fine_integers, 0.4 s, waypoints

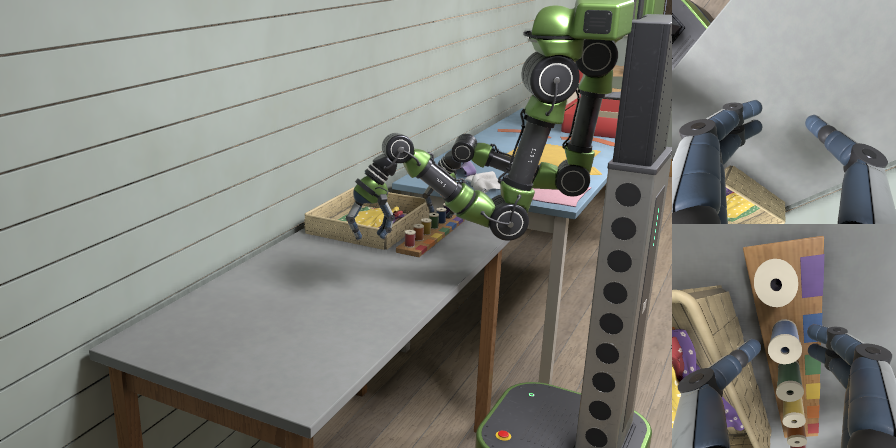R 504 -118 59, 0 0 -100, -100 0 0, 49, tips 0 -34 145, 12 32 146, -12 33 147. L 447 465 183, 0 1 -100, 67 74 1, 45, tips 0 32 145, 12 -31 147, -12 -30 147. Base. Camera -466 2096 897, 50 -80 -35, -85 -53 -1
50393,-11830,5911,-22223,22164,-6,4931,0,-3374,14507,1152,3239,14621,-1151,3293,14671,44663,46511,18280,-11254,-29314,-96,4527,0,3171,14520,1152,-3087,14692,-1152,-3044,14670,0,0,0

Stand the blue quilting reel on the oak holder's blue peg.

48114,-11554,19488,-21685,22096,-759,4927,0,-3387,14504,1152,3251,14614,-1151,3305,14664,44665,46526,18274,-11254,-29314,-99,4543,0,3239,14472,1151,-3131,14642,-1152,-3038,14675,0,0,0
